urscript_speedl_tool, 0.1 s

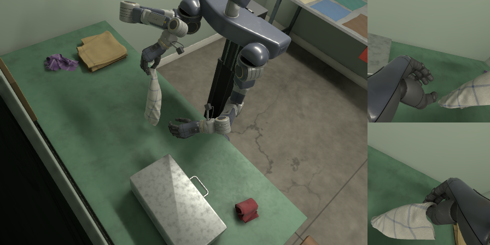R -72 867 919, -8 100 -4, -90 -9 -42, 0, tips 16 48 121, 22 58 126, 4 53 123, -13 51 122, -28 53 109. L 54 1021 748, -59 47 66, 75 0 67, 24, tips 15 -27 125, 21 -66 126, 4 -66 126, -13 -67 122, -27 -69 109. Base. Camera 2041, 8 80 59, 100 -10 0

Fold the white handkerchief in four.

speedl(in_tool([0.000, 0.000, 0.000, 0.00, 0.00, 0.00]), a=5) # right
rq_move(255) # right
set_thumb([0.000, 0.000, 0.000]) # right
set_index([0.000, 0.000, 0.000]) # right
set_middle([0.000, 0.000, 0.000]) # right
set_ring([0.000, 0.000, 0.000]) # right
set_little([0.000, 0.000, 0.000]) # right
speedl(in_tool([0.000, 0.000, 0.000, 0.00, 0.00, 0.00]), a=5) # left
rq_move(192) # left
set_thumb([0.000, 0.000, 0.000]) # left
set_index([0.000, 0.000, 0.000]) # left
set_middle([0.000, 0.000, 0.000]) # left
set_ring([0.000, 0.000, 0.000]) # left
set_little([0.000, 0.000, 0.000]) # left
set_base([0.000, 0.000, 0.00])
